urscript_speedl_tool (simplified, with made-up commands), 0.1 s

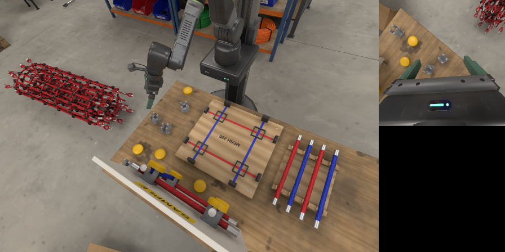R -268 622 542, -46 88 -10, -21 0 98, 110. Base. Camera 817, -10 85 51, 99 12 0

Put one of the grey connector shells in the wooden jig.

speedl(in_tool([-0.051, 0.000, 0.101, 0.00, 0.00, 0.00]), a=5)
rq_move(0)
set_base([0.000, 0.000, 0.00])
